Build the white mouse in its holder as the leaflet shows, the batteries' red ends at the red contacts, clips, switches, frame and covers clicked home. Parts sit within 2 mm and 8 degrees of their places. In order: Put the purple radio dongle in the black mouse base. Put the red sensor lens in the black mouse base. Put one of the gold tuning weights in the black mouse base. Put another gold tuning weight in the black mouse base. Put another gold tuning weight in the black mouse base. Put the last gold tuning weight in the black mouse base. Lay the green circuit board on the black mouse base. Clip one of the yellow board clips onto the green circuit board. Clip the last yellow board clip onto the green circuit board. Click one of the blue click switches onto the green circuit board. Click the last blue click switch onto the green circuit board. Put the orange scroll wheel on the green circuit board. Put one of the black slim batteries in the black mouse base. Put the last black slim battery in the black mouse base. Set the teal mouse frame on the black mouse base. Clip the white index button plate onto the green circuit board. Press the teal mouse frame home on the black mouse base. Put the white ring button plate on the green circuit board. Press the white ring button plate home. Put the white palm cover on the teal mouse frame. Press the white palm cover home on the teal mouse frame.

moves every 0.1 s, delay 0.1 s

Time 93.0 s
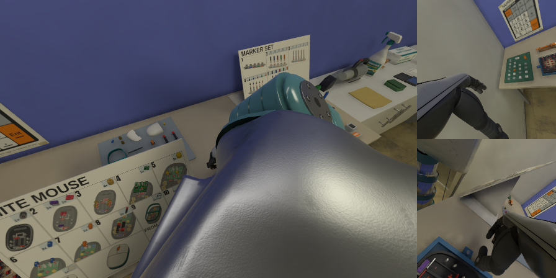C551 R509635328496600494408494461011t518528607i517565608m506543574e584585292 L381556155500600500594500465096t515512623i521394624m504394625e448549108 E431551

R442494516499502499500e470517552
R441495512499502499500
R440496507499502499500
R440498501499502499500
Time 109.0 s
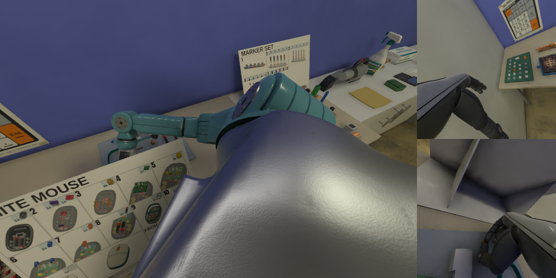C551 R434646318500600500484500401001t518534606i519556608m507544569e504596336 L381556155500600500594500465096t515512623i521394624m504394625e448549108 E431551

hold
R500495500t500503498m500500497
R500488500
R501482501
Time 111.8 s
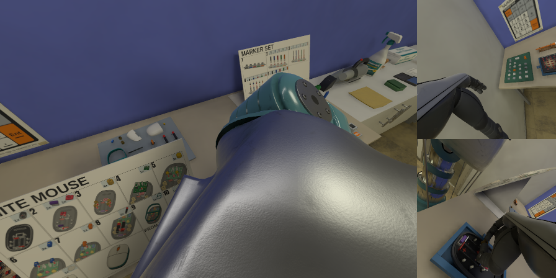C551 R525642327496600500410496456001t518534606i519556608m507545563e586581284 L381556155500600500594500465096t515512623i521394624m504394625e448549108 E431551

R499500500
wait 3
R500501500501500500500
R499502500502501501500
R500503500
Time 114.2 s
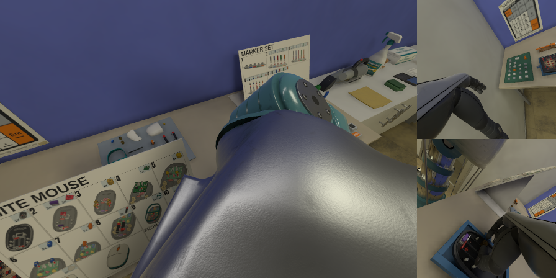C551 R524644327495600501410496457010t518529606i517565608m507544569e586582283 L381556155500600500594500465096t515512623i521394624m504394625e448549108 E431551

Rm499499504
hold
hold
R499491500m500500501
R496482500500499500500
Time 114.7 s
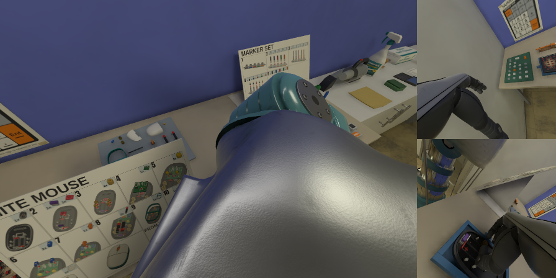C551 R524644327495600501410496457009t518530606i518564608m506543573e586582283 L381556155500600500594500465096t515512623i521394624m504394625e448549108 E431551

R482483503500497500500
R466489506500495500500
R452493508500493499500
R444493508500492499500
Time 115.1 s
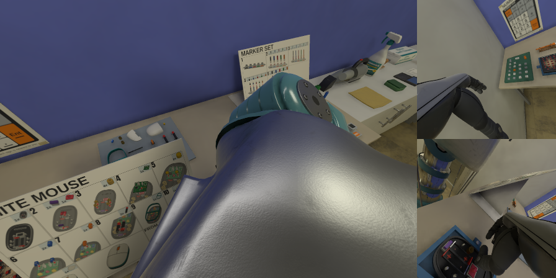C551 R517638328495600501412496454009t518530606i518564608m506543574e585583290 L380556155500600500594500465096t515512623i521394624m504394625e448549108 E431551

R442492509500492500500e468523552
R441493509500492500500e461522551
R441494506500492500500e456517550
R441494503500492500500e453513546
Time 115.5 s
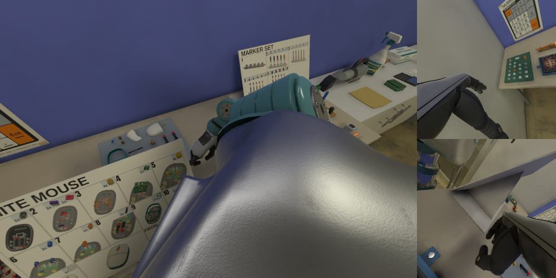C551 R492635331496600501418497443009t518530606i518564608m506543574e572593312 L380556155500600500594500465096t515512623i521394624m504394625e448549108 E431551

R441495499500491500500e448511540
R441497494500491500500e444510533
R442500488500491500500e442510523
R443502484500490500500e440510514
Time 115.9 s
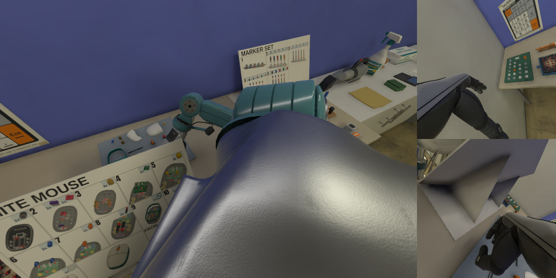C551 R467633331498600500426498433009t518530606i518564608m506543574e550598329 L380556155500600500594500465096t515512623i521394624m504394625e448549108 E431551

R444503478500490500500e440509505
R445504474499490500500e441508498
R447506470499490500500e443507492
R450507468500490500500e445504487
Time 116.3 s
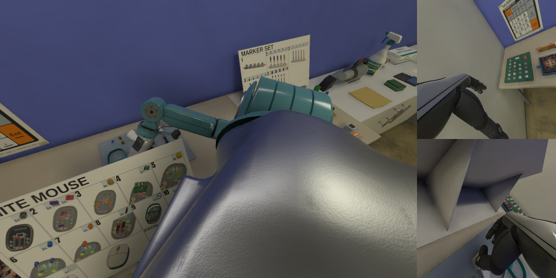C551 R443634322499600500436499423009t518530606i518564608m506543574e524601333 L380556155500600500594500465096t515512623i521394624m504394625e448549108 E431551

R455507468500491500500
R461506471500492501500
R470505479500494501500
R480503486500496501500
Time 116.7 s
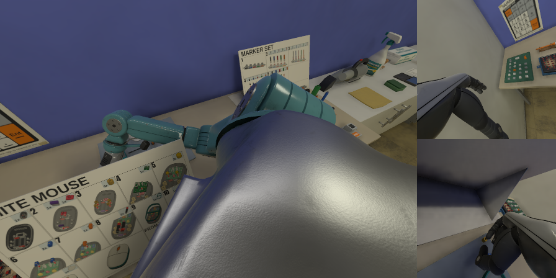C551 R424637309500600500448500415009t518530606i518564608m506543574e502602327 L380556155500600500594500465096t515512623i521394624m504394625e448549108 E431551

R490501493
hold
R500500500500500500500
hold
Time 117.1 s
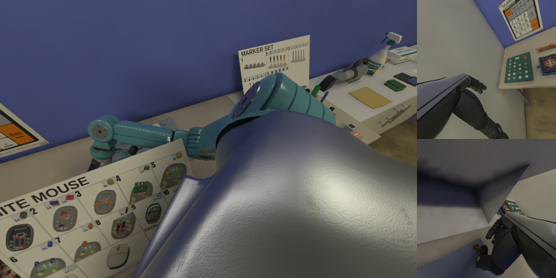C551 R418638306500600500451500413009t518530606i518564608m506543574e496601325 L380556155500600500594500465096t515512623i521394624m504394625e448549108 E431551

hold
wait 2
R501505499t500499500i500501500
R502511499
R502513499
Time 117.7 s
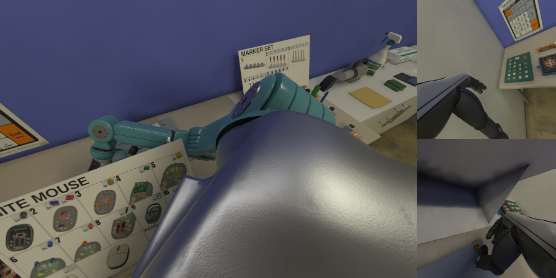C551 R418639306500600500451500413009t518530606i518564608m506543574e497601325 L380556155500600500594500465096t515512623i521394624m504394625e448549108 E431551

R501512500
R500511500
R500510500
R500506500
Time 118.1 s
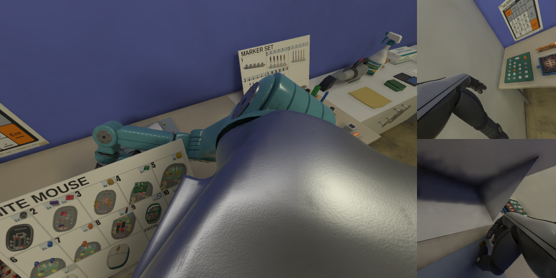C551 R419644305500600500451500413010t518529606i518565608m506543574e497602324 L380556155500600500594500465096t515512623i521394624m504394625e448549108 E431551

hold
hold
Rt500502500i500497500
Rt500505500i500495500
Ri500495500
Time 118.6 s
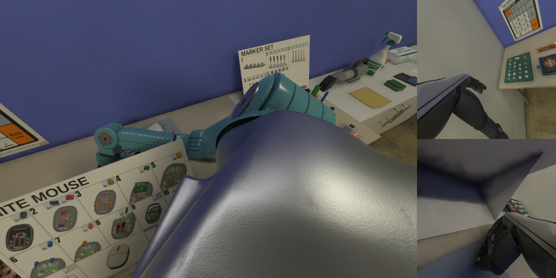C551 R419646305500600500451500413009t518530606i518564608m506543574e498602323 L380556155500600500594500465096t515512623i521394624m504394625e448549108 E431551

Ri501495500
Ri501494499
Rt500501500i501494500
Rt500498500i500499499
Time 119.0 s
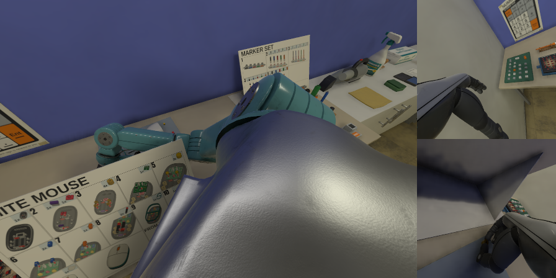C551 R419646305500600500451500413002t518534606i518558608m506543574e498602323 L380556155500600500594500465096t515512623i521394624m504394625e448549108 E431551

Rt500501498i500499498m500500499
Rt501503497i501497497m500500497
Rt501504498
Rt500504499i500496499m500500497
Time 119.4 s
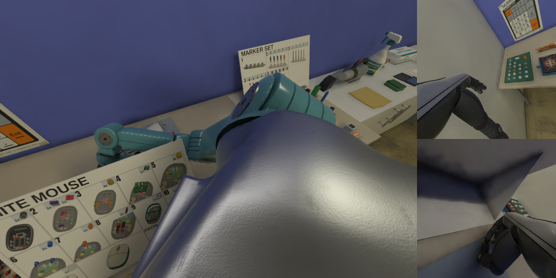C551 R419646305500600500451500413001t518534605i519557607m506543572e498602323 L380556155500600500594500465096t515512623i521394624m504394625e448549108 E431551

Ri500496499m500500497
Rm500500497
Rt500504498i501495498m500500497
Rm500500497
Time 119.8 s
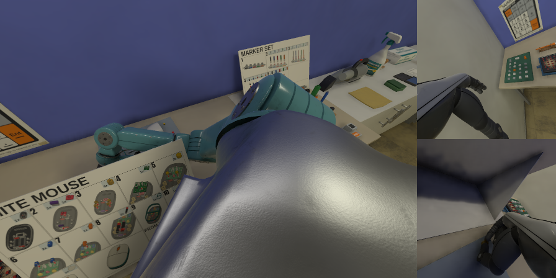C551 R419646305500600500451500413000t518535606i518557608m506543569e498602323 L380556155500600500594500465096t515512623i521394624m504394625e448549108 E431551

R500499500
R500492500m500500497
R500483500
R502480502
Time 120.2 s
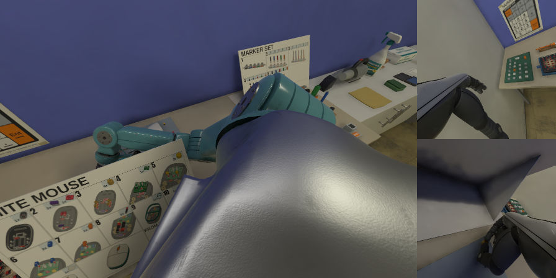C551 R419643305500600500451500413000t518535605i519557608m506543565e498602324 L380556155500600500594500465096t515512623i521394624m504394625e448549108 E431551

R507481505500501500500m500501498
R518485512500504500500
R530490521500506500500
R540492529499508500500
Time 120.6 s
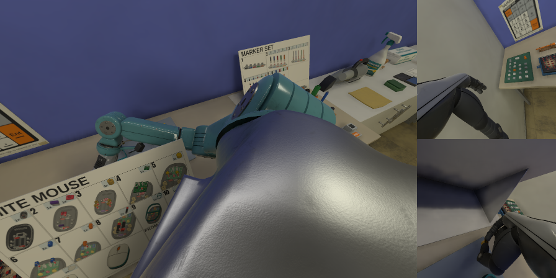C551 R424636309500600500448500415001t518535605i519557608m506544563e501602327 L380556155500600500594500465096t515512623i521394624m504394625e448549108 E431551

R547492533499510500500e552501513
R551493533499510500500
R553494531499510500500
R556496527500510500500
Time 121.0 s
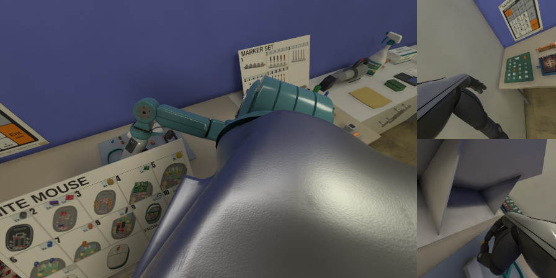C551 R444632323499600499436499423001t518535605i519557608m506544563e522601333 L381556155500600500594500465096t515512623i521394624m504394625e448549108 E431551

R559498521500510500500e563490492
R561500513500510500500e563491481
R562502506500510500500e562491472
R562505500499509500500e558489463
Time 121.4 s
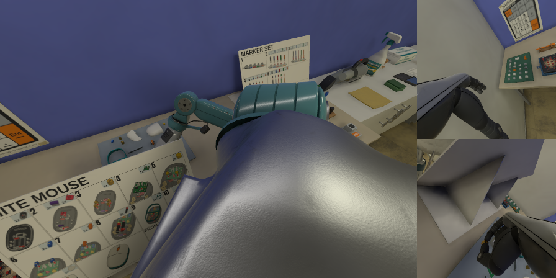C551 R470632331497600499425498434001t518535605i519557608m506544563e550597330 L380556155500600500594500465096t515512623i521394624m504394625e448549108 E431551

R562506496499509500500e554487454
R562507491500509500500e549484447
R561509488500508500500e543481443
R561509487500508500500e535478441
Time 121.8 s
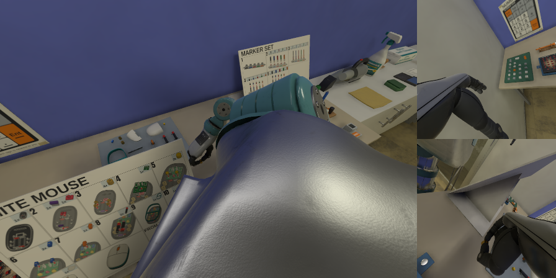C551 R496634329496600499417496445001t518535605i519557608m506544563e574591311 L380556155500600500594500465096t515512623i521394624m504394625e448549108 E431551

R560508487499508500500
R555508487500508499500
R546508489500507499500
R529511493
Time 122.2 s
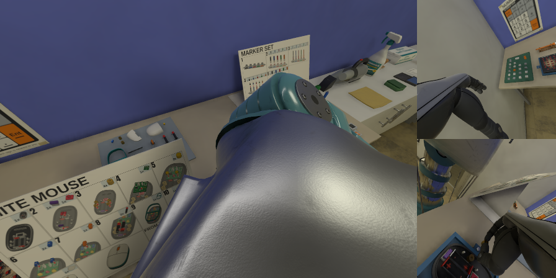C551 R521637323496600500411496455001t518535605i519557608m506544563e587581287 L380556155500600500594500465096t515512623i521394624m504394625e448549108 E431551

R513514498
R504511500
hold
R500500499500501500500
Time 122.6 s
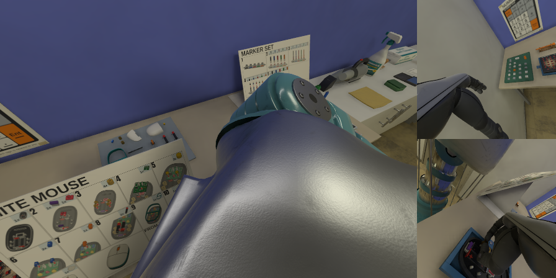C551 R527642322496600499410496456001t518535605i519557608m506544563e588579280 L380556155500600500594500465096t515512623i521394624m504394625e448549108 E431551

hold
hold
hold
hold
R500501500502500500500
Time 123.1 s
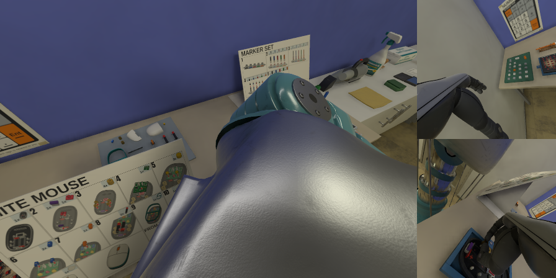C551 R527642322496600499410496457001t518535605i519557608m506544563e588579280 L380556155500600500594500465096t515512623i521394624m504394625e448549108 E431551

R500503500503500501500
R500504500
R500504501
R500504501
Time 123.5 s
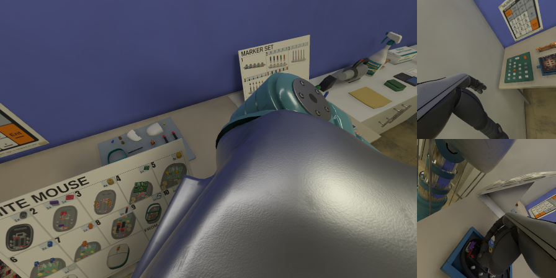C551 R527643322495600502410496457001t518535605i519557608m506544563e587579279 L380556155500600500594500465096t515512623i521394624m504394625e448549108 E431551

R500504500
Rt501504499i501494497m500501500
hold
hold
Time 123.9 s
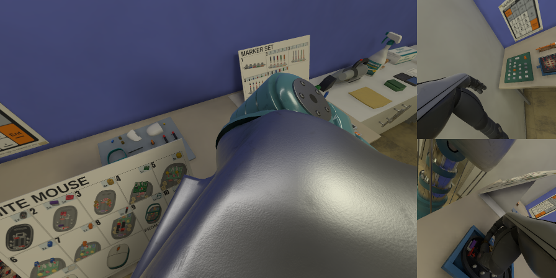C551 R527644323495600502410496457001t518535606i519556608m506545563e587579279 L380556155500600500594500465096t515512623i521394624m504394625e448549108 E431551

Rt500502499i500497499
Rt500500499i500501500m500499500
Rt500499500
Rt500498500i500502500
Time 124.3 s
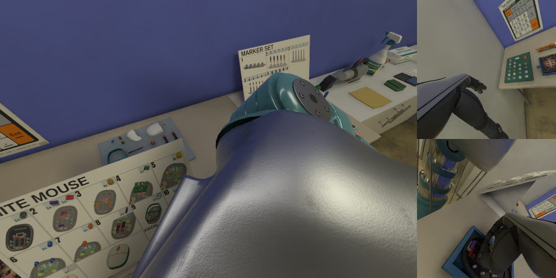C551 R527644323495600502410496457002t518534606i518557608m506545563e587579279 L380556155500600500594500465096t515512623i521394624m504394625e448549108 E431551

Rt500497500i500502500
Rt500497500i500503500
Rt499497500i499505500m500500501
Rt499499500m500499506
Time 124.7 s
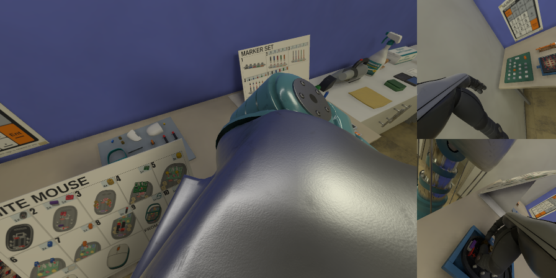C551 R527644322495600502410496457006t518531606i518560608m506544563e587579279 L380556155500600500594500465096t515512623i521394624m504394625e448549108 E431551

Rm500499508
Rt500500501m500499507
Rm500500505
Rm500500502
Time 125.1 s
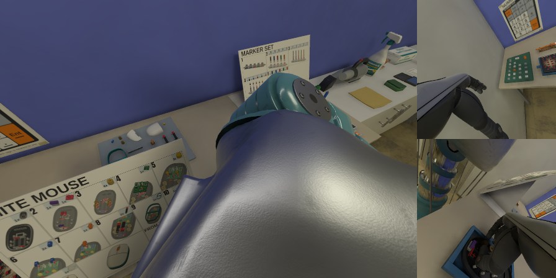C551 R527644322495600502410496457008t517530606i518564608m506543571e587579279 L380556155500600500594500465096t515512623i521394624m504394625e448549108 E431551

Rm500500502
Rm500501502
hold
R499495500
R498485500
R487481504500502500500
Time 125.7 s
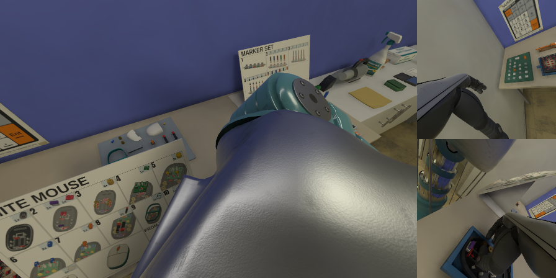C551 R526642322495600502410496457009t517530607i518564608m506544574e587579279 L380556155500600500594500465096t515512623i521394624m504394625e448549108 E431551

R470486510500505499500
R454490516500507499500e486525527
R444491519500508500500e478532535
R440491519500509500500e472532541
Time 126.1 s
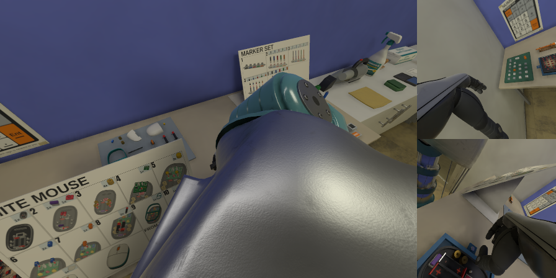C551 R512636327496600502407497464009t517530607i518564608m506544574e585584286 L380556155500600500594500465096t515512623i521394624m504394625e448549108 E431551

R439491519500509500500e466531543
R438492520500509500500e460529543
R438494520499509500500e454526541
R439496520499509500500e450522537
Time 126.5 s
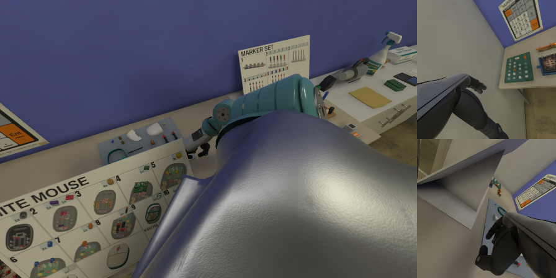C551 R485633336497600502403498477009t517530607i518564608m506544574e571597304 L380556155500600500594500465096t515512623i521394624m504394625e448549108 E431551

R439498519500509500500e447519533
R438500519500510500500e444515528
R438501520500510500500e442511522
R439503520500509500500e441507517
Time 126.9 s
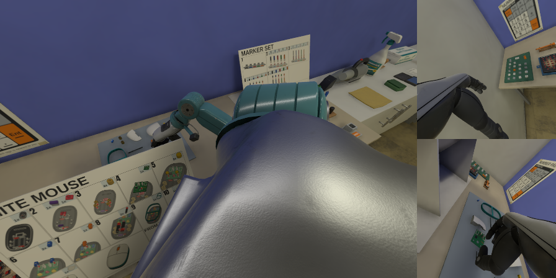C551 R459632344499600502400499491009t517530607i518564608m506544574e548605319 L381556155500600500594500465096t515512623i521394624m504394625e448549108 E431551

R439505519499509500500e441503513
R438507519499509500500e441500508
R438509519500509500500
R441509517500508501500
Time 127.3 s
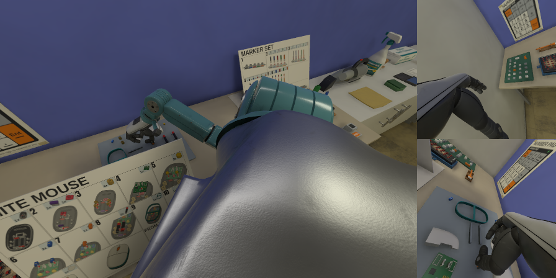C551 R432634353500600500400500504009t517530607i518564608m506544574e522606326 L380556155500600500594500465096t515512623i521394624m504394625e448549108 E431551

R445509516500508501500
R454508513500507500500
R467506509500504500500
R480504504500502501500
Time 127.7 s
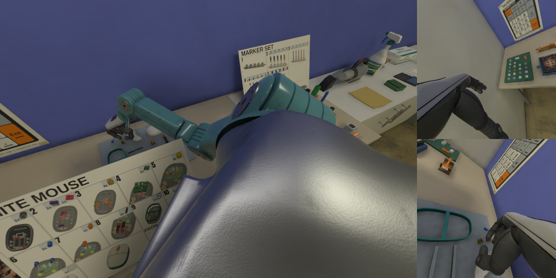C551 R411637360501600500401501515009t517530607i518564608m506544574e499601327 L381556155500600500594500465096t515512623i521394624m504394625e448549108 E431551

R492503501
hold
hold
R500501499
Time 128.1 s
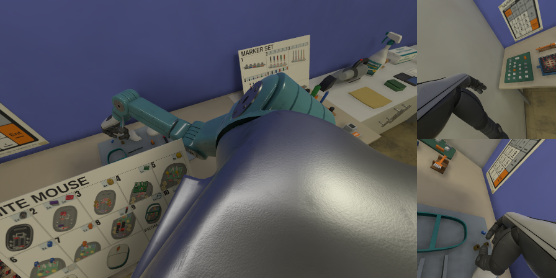C551 R407638360500600500401500516009t517530607i518564608m506544574e494599327 L380556155500600500594500465096t515512623i521394624m504394625e448549108 E431551

hold
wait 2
R500506500t500499500i500501500
R501511499
R501513499
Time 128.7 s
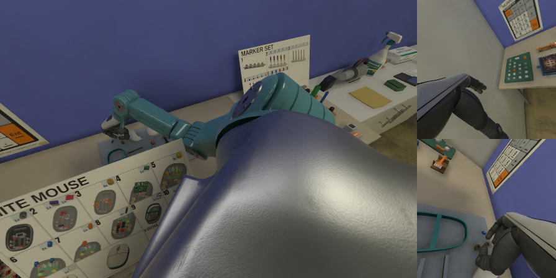C551 R407639360500600500401500516009t517530607i518564608m506544574e495599327 L380556155500600500594500465096t515512623i521394624m504394625e448549108 E431551

R500512500
R500511500
R500510500
R500506500
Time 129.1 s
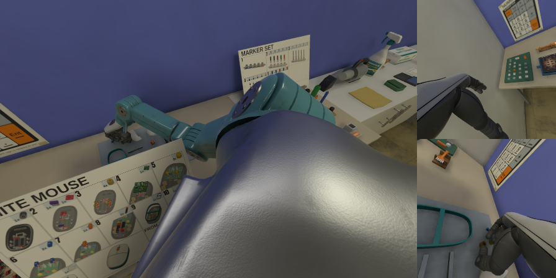C551 R407644360500600500401500516010t517529607i518565608m506544574e495600326 L380556155500600500594500465096t515512623i521394624m504394625e448549108 E431551

hold
hold
Rt500503500i500497500
Rt500505500i500495500
Ri500495500
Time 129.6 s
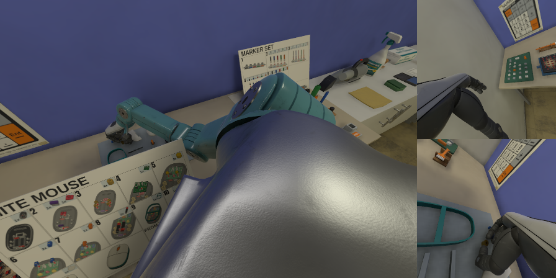C551 R407645360500600500401500516008t517530607i518563608m506544574e495600326 L380556155500600500594500465096t515512623i521394624m504394625e448549108 E431551

Rt500503500i501495500
Ri501494500
Rt500502500i501494500
Rt500498499i500499499
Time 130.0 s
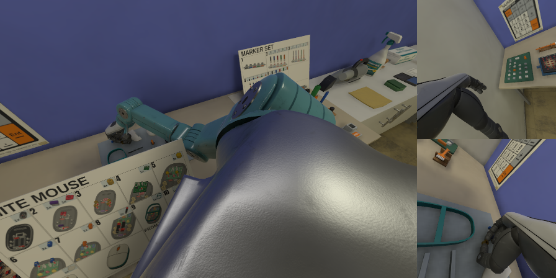C551 R407645360500600500401500516002t517534607i519558609m506544574e495600326 L380556155500600500594500465096t515512623i521394624m504394625e448549108 E431551

Rt501501498i500498498m500500499
Rt501504497i501497497m500500497
hold
Rt501505498i501495498m500500497
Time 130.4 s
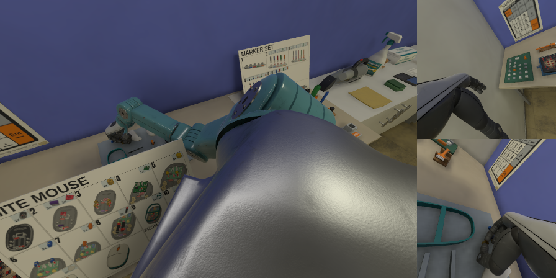C551 R407645360500600500401500516001t518534606i519556607m506544572e495600326 L380556155500600500594500465096t515512623i521394624m504394625e448549108 E431551

Rm500500497
Rt500504499m500500497
Rm500500497
Rm500500497
